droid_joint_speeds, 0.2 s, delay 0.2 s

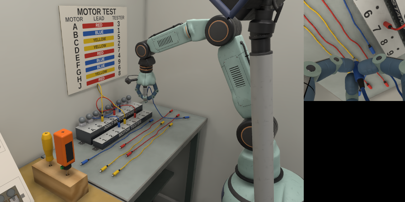R joints 4 10 92 -6 64 63, 476 -57 161, 4 -10 -99, 44 -89 11, 7, tips 0 -9 141, 12 7 132, -11 3 132. Torso joints 136. Base. Camera -106 853 587, 48 -79 -37, -85 -53 3

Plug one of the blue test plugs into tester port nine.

[0.24, 0.00, -0.02, 0.03, -0.15, -0.93, 1.00, 0.000, 0.000, 0.000, 0.000, 0.000, 0.000, 0.000, 0.000, 0.000, 0.000, 0.000, 0.000, 0.00]
